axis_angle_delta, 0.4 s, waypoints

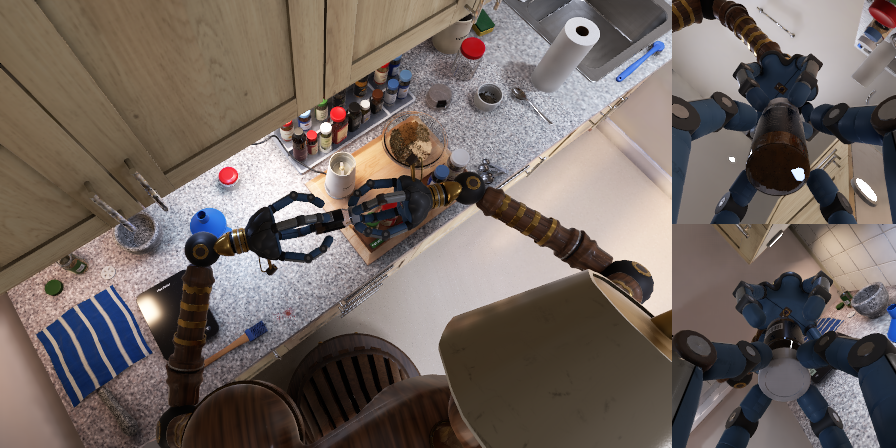R 479 -54 334, 0 100 0, 4 0 -100, 37, tips 0 -27 178, 28 0 178, 0 29 178, -29 0 178. L 481 36 330, -1 -100 0, 16 0 -99, 67, tips 0 43 179, 44 1 179, 0 -44 179, -43 0 179. Base. Camera 131 127 1333, 32 -12 -94, -25 -97 3

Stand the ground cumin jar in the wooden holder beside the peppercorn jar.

right position: 0.0 -0.6 0.0; rotation: 1.00 -0.09 -0.02 0.1; gripper: 2.2; thumb: 0.2 2.2 -1.2; index: -2.5 -0.2 -1.3; middle: -0.2 -3.5 -2.1; ring: 2.9 0.4 -1.7
left position: -0.1 0.9 0.0; gripper: 6.8; thumb: 0.0 0.0 0.1; index: 0.0 0.0 0.0; middle: 0.0 0.0 0.0; ring: 0.0 0.0 0.0
